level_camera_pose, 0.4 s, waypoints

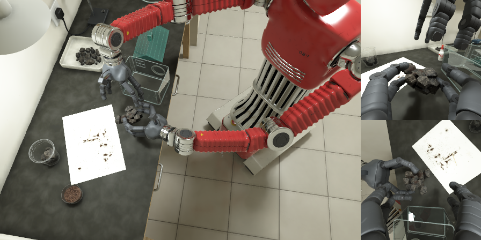R -222 881 511, 4 93 -37, -93 16 32, 120, tips 19 -68 147, 18 68 147, -18 67 147, -18 -67 147. L -194 950 468, -84 19 51, 53 5 85, 67, tips 18 51 146, 18 -33 147, -18 -39 149, -18 39 149. Camera 1808, -1 90 43, 100 1 0
R445720378504593463407516532120t500500500i500500500m500500500r500500500 L452738367416519551553505585067t500500500i500500500m500500500r500500500

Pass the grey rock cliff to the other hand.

R446729371509593463405519526112i500499500m500498499r500503500 L452738367416519551553505585068m500513499r500486498
